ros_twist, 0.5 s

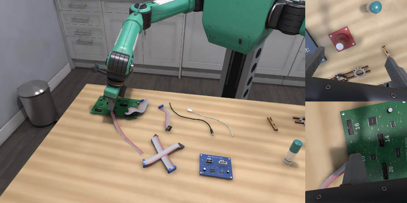R 800 -110 38, 15 -21 -97, -83 -56 0, 0. L 462 523 188, 0 0 -100, 0 -100 0, 110. Camera 1176 503 603, -56 -56 -61, -70 71 -1

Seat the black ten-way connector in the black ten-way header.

right_twist: {linear: {x: -0.038, y: 0.100, z: 0.103}, angular: {x: 0.24, y: 0.14, z: 0.05}}
right_gripper: {position: 0.016}
left_twist: {linear: {x: 0.001, y: 0.001, z: -0.001}, angular: {x: 0.00, y: 0.00, z: 0.00}}
left_gripper: {position: 0.110}
